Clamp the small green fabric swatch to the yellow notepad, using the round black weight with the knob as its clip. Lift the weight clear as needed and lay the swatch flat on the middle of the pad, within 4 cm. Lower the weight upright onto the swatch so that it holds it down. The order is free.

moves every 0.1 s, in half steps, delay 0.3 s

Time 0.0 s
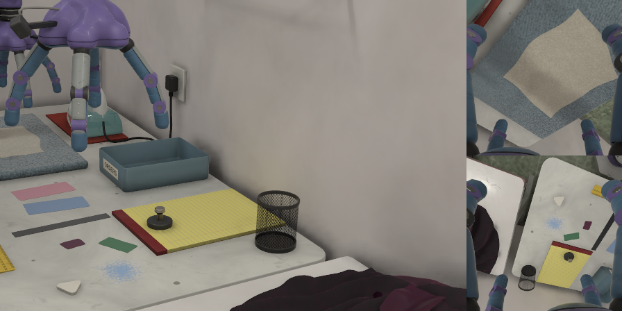C519 R448580506500600500492500600195t500390679i609500679m500609679r391500679 L366621694500600500553500415195t500610679i610500679m500390679r390500679

hold
Ri503500499r497500499
Ri513500494r487500494
Ri523500489r477500489
Ri526500486r474500486
Ri522500486r478500486
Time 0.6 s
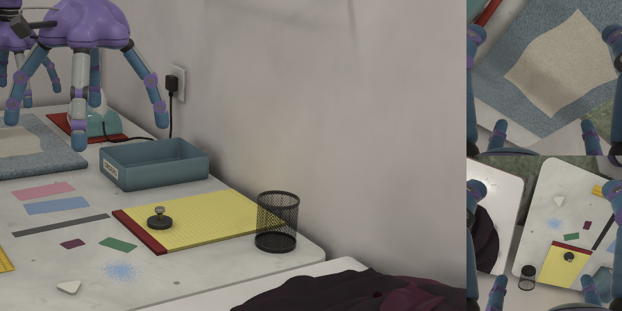C519 R448580506500600500492500600195t500390679i613500678m500609679r387500678 L366621694500600500553500415195t500610679i610500679m500390679r390500679

Ri515500488r485500488
Ri509500492r491500492
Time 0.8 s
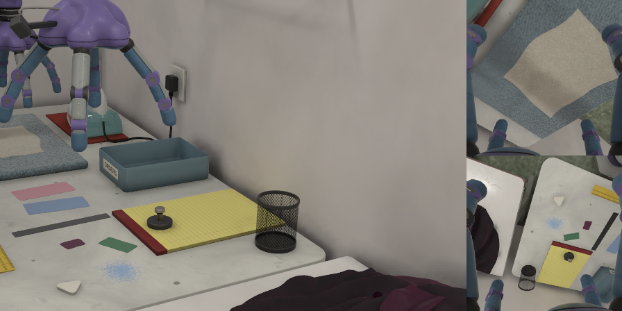C519 R448580506500600500492500600195t500390679i630500670m500609679r370500670 L366621694500600500553500415195t500610679i610500679m500390679r390500679

hold
Rt500501500m500499500
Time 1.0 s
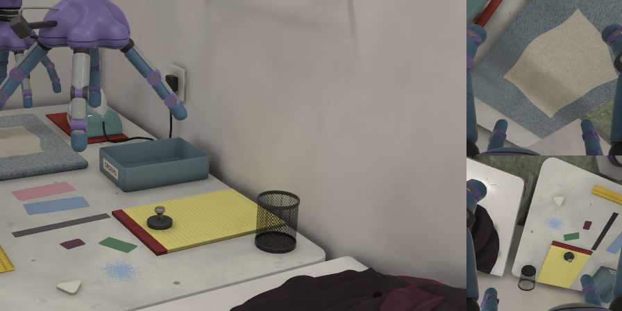C519 R448580506500600500492500600195t500390679i641500662m500609679r359500662 L366621694500600500553500415195t500610679i610500679m500390679r390500679

R499510503499494496500t500512500m500488500
R498524508501486490500
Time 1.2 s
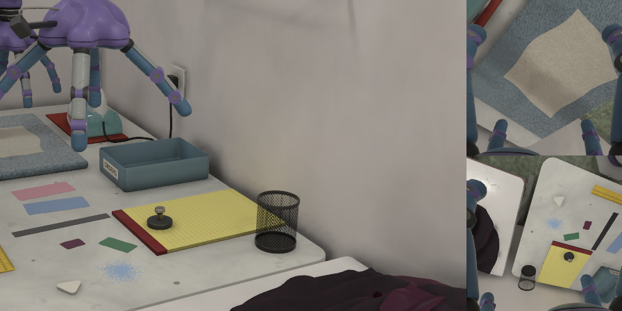C519 R448580506500600500492500600195t500390679i645500658m500609679r355500658 L366621694500600500553500415195t500610679i610500679m500390679r390500679

R494538516500478486500t500511500m500489500
R493550522502472484500t500506499m500490499
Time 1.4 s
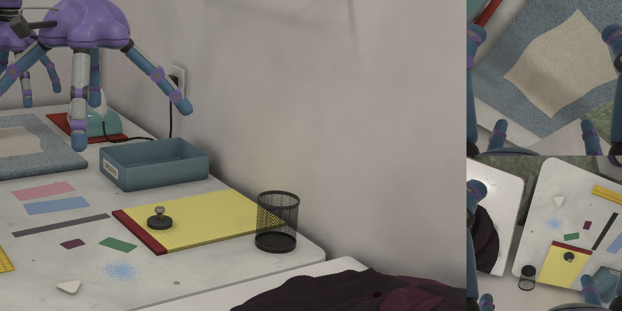C519 R448580506501600500490500600193t500393679i645500658m500606679r355500658 L366621694500600500553500415195t500610679i610500679m500390679r390500679

R489558527502470484500t500505500m500489500
R487562528502470484500t500505500m500489500
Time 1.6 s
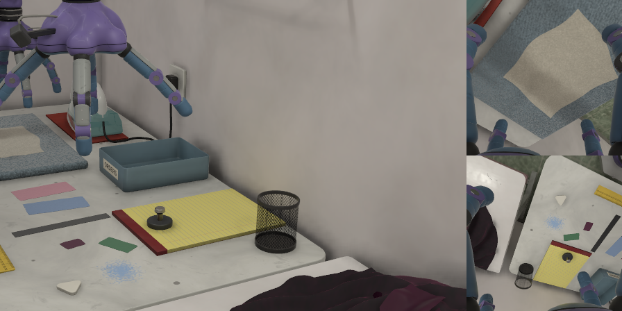C519 R448584507506600500483501598175t500402679i645500657m500597679r355500657 L367621694500600500553500415195t500610679i610500679m500390679r390500679

R486556526503472486500t500507500m500488500
R488546522502476489500t500508500m500489500
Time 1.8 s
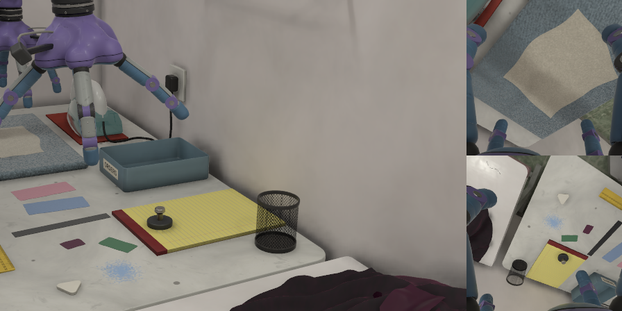C519 R447590510511599502472501596165t500406679i645500657m500591679r355500657 L366621694500600500553500415195t500610679i610500679m500390679r390500679

R492538520503482491500t500508500m500489500
R493532519502486492500t500508500m500488500
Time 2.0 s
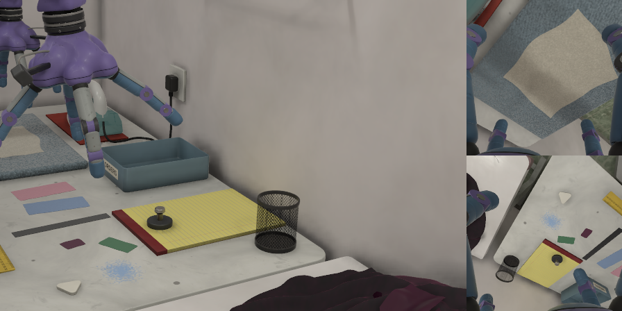C519 R445596513516599504461502592155t500409679i645500657m500584679r355500657 L366621694500600500553500415195t500610679i610500679m500390679r390500679

R494530516503486493500t500508500m500488500
R491530516503486493500t500508500m500488500
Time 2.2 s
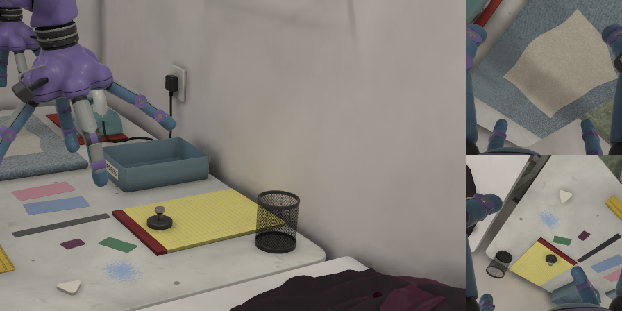C519 R445600515518598506455503589143t500415679i645500657m500577679r355500657 L367621694500600500553500415195t500610679i610500679m500390679r390500679

R491530518503486493500t500508500m500488500
R493530522502486492500t500508500m500488500
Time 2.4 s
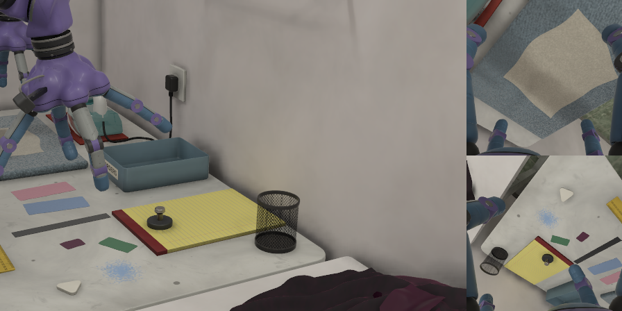C519 R444603516520598507452503587134t500419679i645500657m500572679r355500657 L366621694500600500553500415195t500610679i610500679m500390679r390500679

R492538527502482489500t500511500m500488500
R490548535503478486500t500512500m500488500
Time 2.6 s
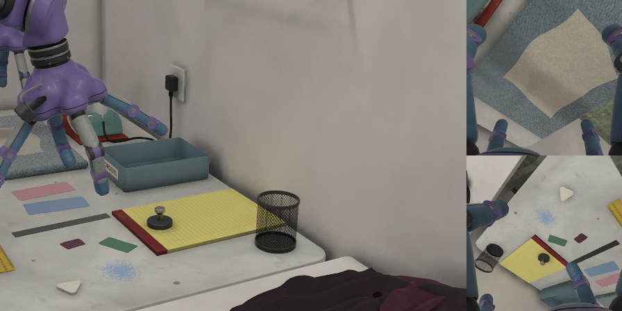C519 R443607519522597510446504584119t500425679i645500657m500563679r355500657 L366621694500600500553500415195t500610679i610500679m500390679r390500679

R491552537502476484500t500512500m500487497
R494552538501478483500t500512500m500487492
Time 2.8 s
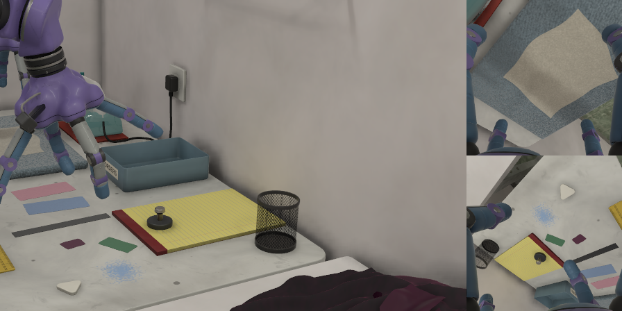C519 R442610521525596512441505580106t500430679i645500657m500556679r355500657 L366621694500600500553500415195t500610679i610500679m500390679r390500679

R498548537500480481500t500512500m500488489
R501546538498480482500t500512500m500487487
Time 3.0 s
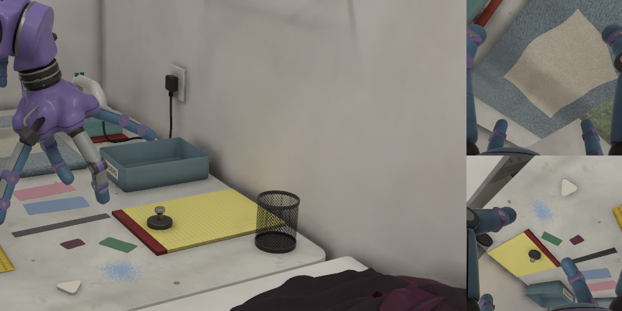C519 R441616525529595515434508575091t500438679i645500657m500549679r355500657 L366621694500600500553500415195t500610679i610500679m500390679r390500679

R505542540496482483500t500512494m500489491
R509540542493484483500t500512489m500489495
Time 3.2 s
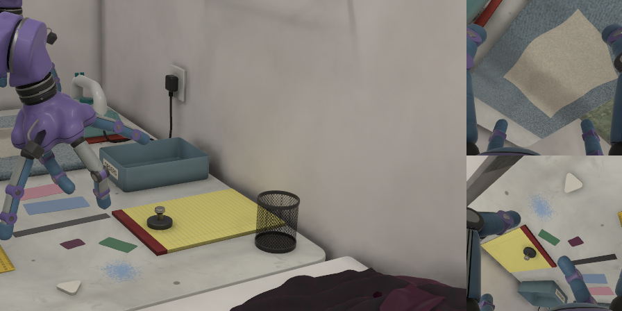C519 R441621529533593518429512569074t500446679i645500657m500540672r355500657 L366621694500600500553500415195t500610679i610500679m500390679r390500679

R513536544492486484500t500511487m500496498
R515532548491488487500t500513489m500496499
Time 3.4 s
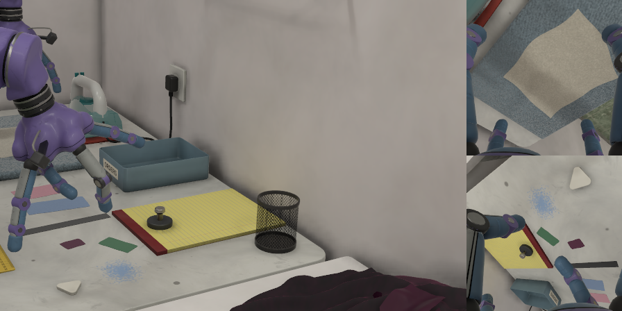C519 R442626533537591519425517564059t500454678i645500657m500533665r355500657 L366621694500600500553500415195t500610679i610500679m500390679r390500679

R516528554489486491500t500511494
R516524561487486492500
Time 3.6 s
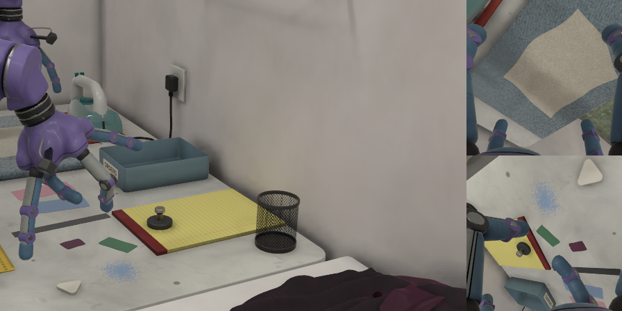C519 R443629538541589519422523559046t500462669i645500657m500528663r355500657 L366621694500600500553500415195t500610679i610500679m500390679r390500679

R516518568488486493500t500505499
R515510569489486495500t500495502i499500502m500495497r501500501
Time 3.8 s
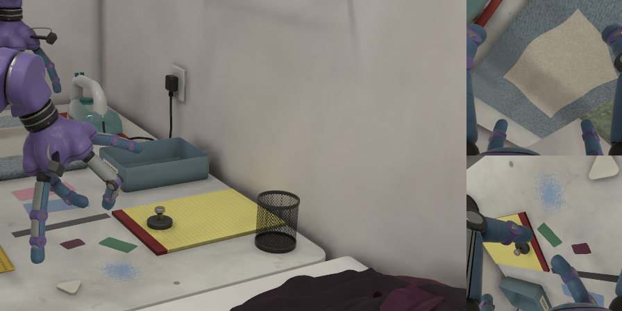C519 R445632542543588518421527555040t500468664i645500657m500527663r355500657 L367621694500600500553500415195t500610679i610500679m500390679r390500679

R510504556491488497500t500493502i501500500m500499500r499500500
R504502528t500502500m500500501
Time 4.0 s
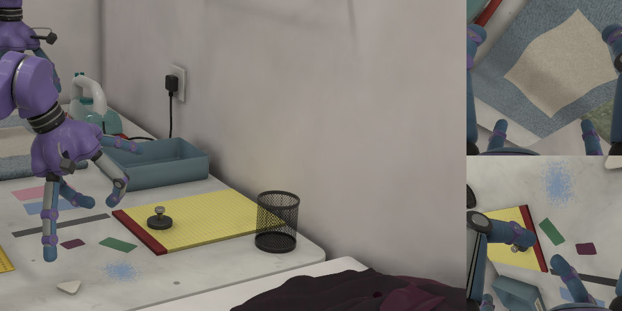C519 R447634551544588517418532548034t500473663i645500657m500526663r355500657 L366621694500600500553500415195t500610679i610500679m500390679r390500679

hold
hold
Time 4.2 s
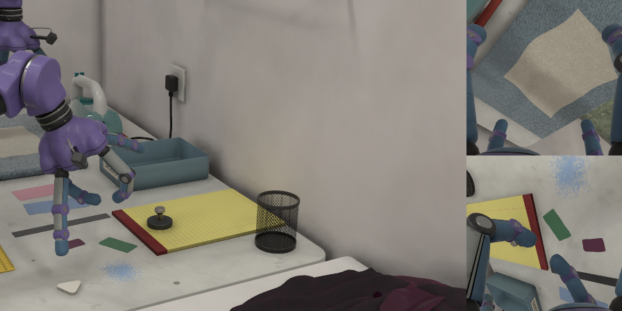C519 R448635557544588516416534543035t500469664i646500658m500524661r354500658 L367621694500600500553500415195t500610679i610500679m500390679r390500679

Rm500501500
R502500499501500502500
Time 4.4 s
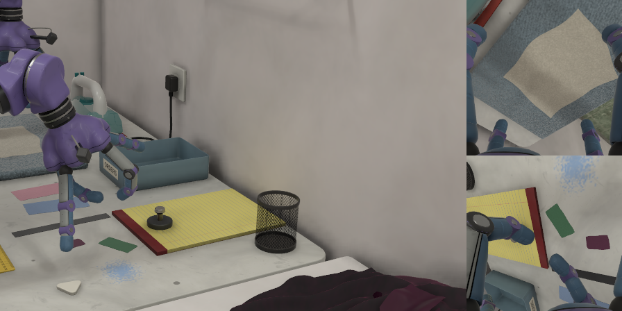C519 R448635558544588516416535542033t500472664i646500658m500525663r353500657 L367621694500600500553500415195t500610679i610500679m500390679r390500679

R503508501498500508500
R506518501496500515500
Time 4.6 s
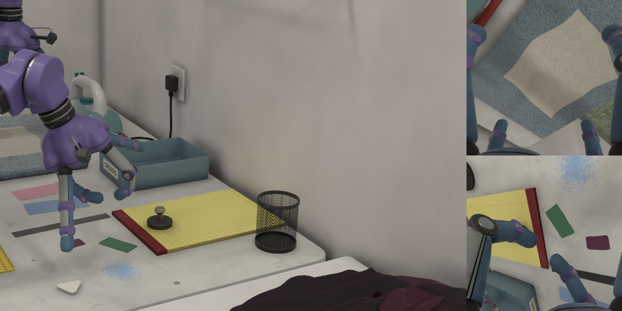C519 R448635558544588516416535542031t500474663i646500658m500525663r354500657 L366621694500600500553500415195t500610679i610500679m500390679r390500679

R508530504491500523500
R509538503488500529500
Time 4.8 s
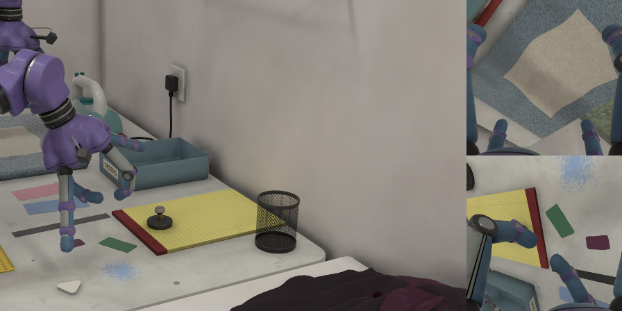C519 R448636558542589515415533542032t500474663i645500658m500526663r354500657 L366621694500600500553500415195t500610679i610500679m500390679r390500679

R511542505488500532500
R511542505489500534500
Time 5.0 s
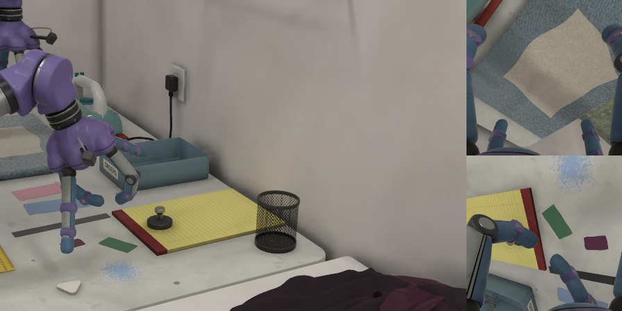C519 R449639558535593513413527541032t500474663i645500658m500526663r354500657 L366621694500600500553500415195t500610679i610500679m500390679r390500679

R511540505489500534500
R511540505489500531500
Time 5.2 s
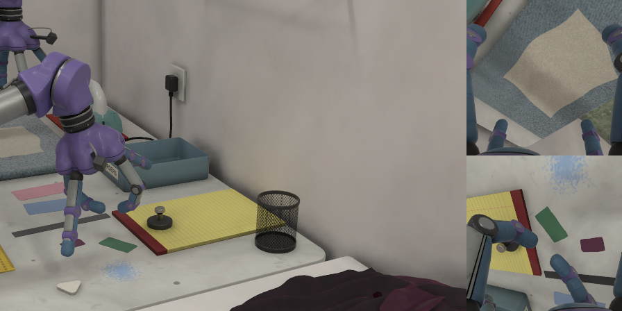C519 R450644558524597508410519540032t500474663i645500658m500526663r354500657 L366621694500600500553500415195t500610679i610500679m500390679r390500679

R507542503491500523500
R503544501494500513500
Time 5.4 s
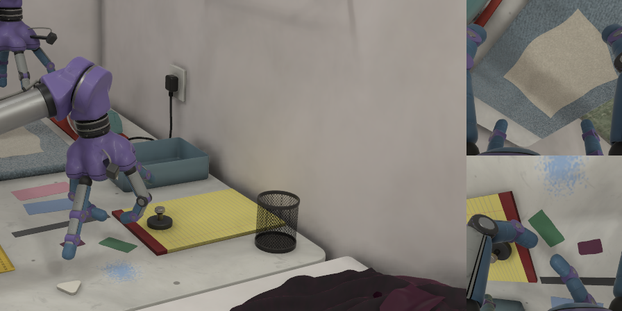C519 R450648559512599505409509540032t500474663i645500658m500526663r354500657 L367621694500600500553500415195t500610679i610500679m500390679r390500679

R500540500
R500532500
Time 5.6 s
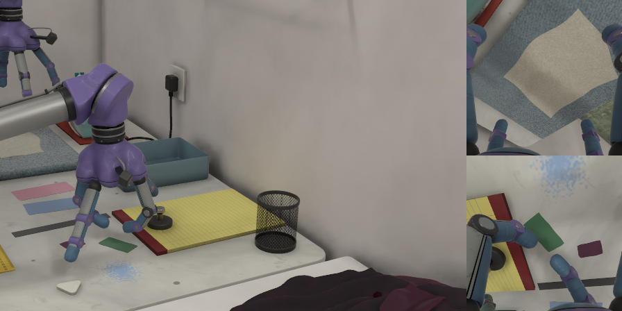C519 R451651559504600502408503539032t500474663i645500658m500526663r354500657 L366621694500600500553500415195t500610679i610500679m500390679r390500679

R500518500
Rr499500499
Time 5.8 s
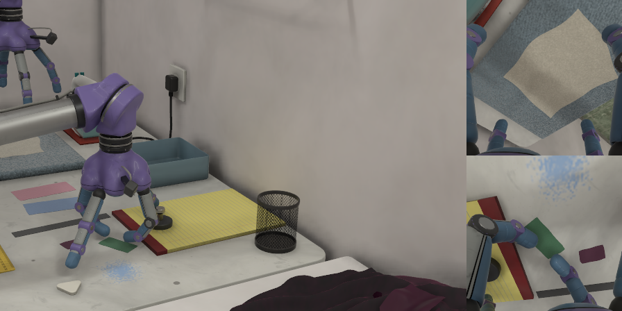C519 R451657559500600500408499539032t500474663i645500658m500526663r354500657 L367621694500600500553500415195t500610679i610500679m500390679r390500679

R499506498498500501500
Rt500498501
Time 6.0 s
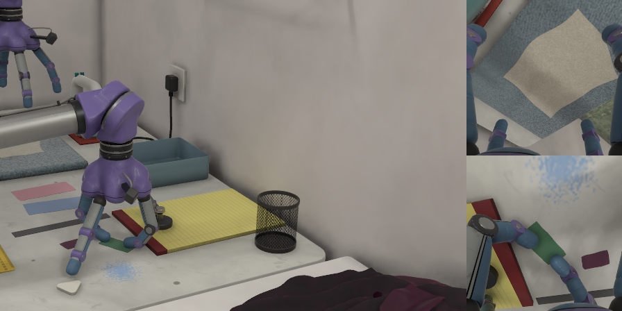C519 R451659559500600501408500539030t500475662i645500658m500525662r353500657 L366621694500600500553500415195t500610679i610500679m500390679r390500679

Rm500501502r501500500
Rt500503501m500496501r502500502
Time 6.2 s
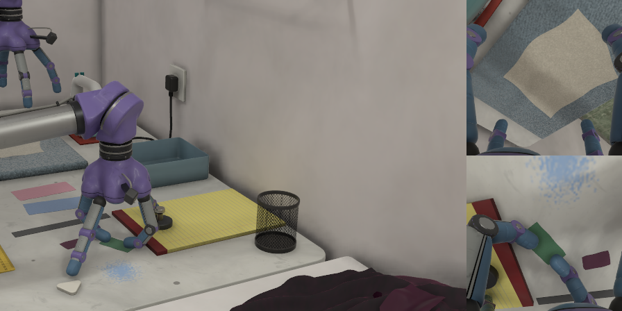C519 R451659559500600501408500539030t500475662i645500658m500525662r352500656 L366621694500600500553500415195t500610679i610500679m500390679r390500679

hold
Rt500504501m500496501
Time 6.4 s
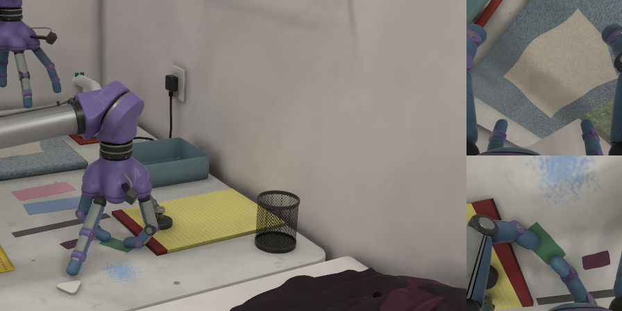C519 R451659559500600500408500539030t500475662i645500658m500525662r352500656 L366621694500600500553500415195t500610679i610500679m500390679r390500679

R499506498t500504501m500496501
Rt500504501m500496501
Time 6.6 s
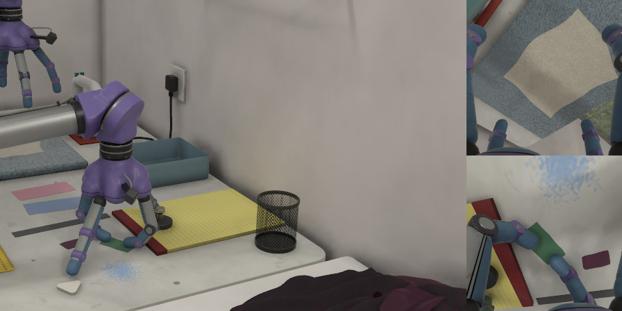C519 R451659559500600500408500539027t500477662i645500658m500523662r352500656 L366621694500600500553500415195t500610679i610500679m500390679r390500679

Rt500504501m500496501
Rt500504501m500496501
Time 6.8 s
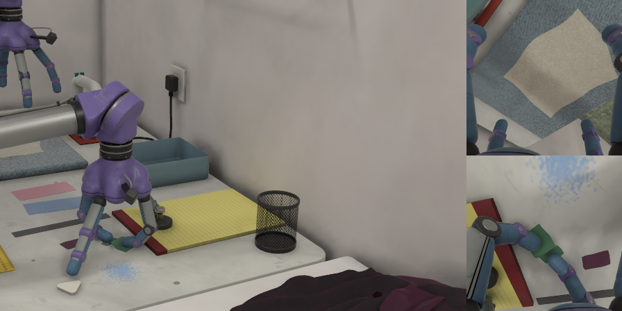C519 R451659559500600501408500539020t500480662i645500658m500520662r353500656 L366621694500600500553500415195t500610679i610500679m500390679r390500679

Rt500504501m500496501
Rt500504501m500496501
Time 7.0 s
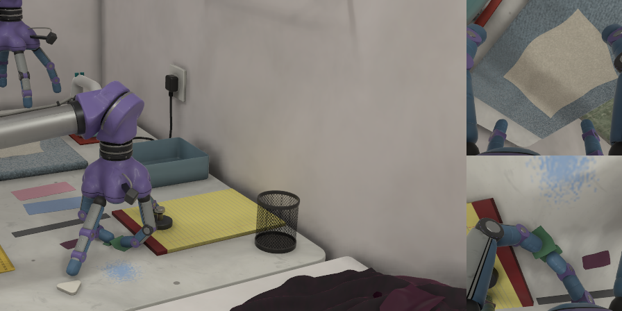C519 R451659559500600501408500539013t500484662i645500658m500516662r353500656 L366621694500600500553500415195t500610679i610500679m500390679r390500679

Rt500504501m500496501
Rt500504501m500496501
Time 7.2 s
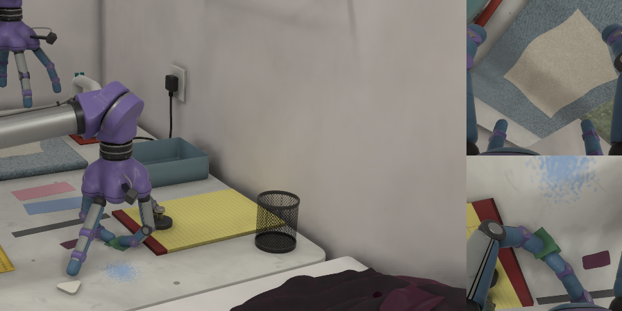C519 R451659559500600501408500539007t500487662i645500658m500514662r353500656 L366621694500600500553500415195t500610679i610500679m500390679r390500679

Rt500504501m500496501
Rt500501500m500499500
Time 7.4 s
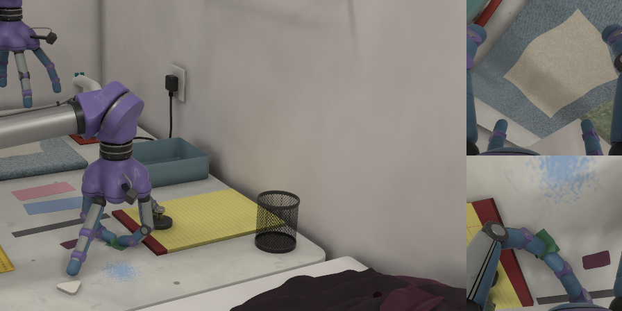C519 R451659559500600501408500539001t500490662i645500658m500511662r353500656 L366621694500600500553500415195t500610679i610500679m500390679r390500679

Rt500503498i498500502m500495497r504500504
Ri493500506m500494496r508500507
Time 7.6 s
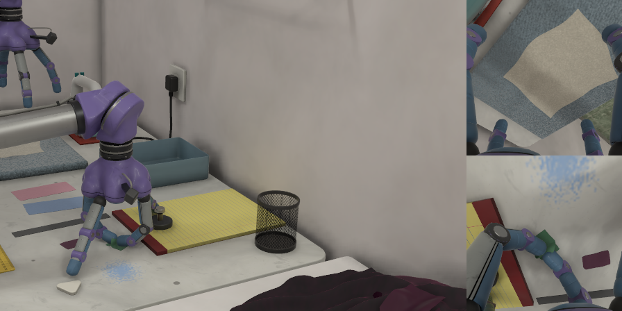C519 R451658559500600501408500539000t500491663i645500658m500510663r353500657 L366621694500600500553500415195t500610679i610500679m500390679r390500679

Ri491500508r510500508
Ri491500507
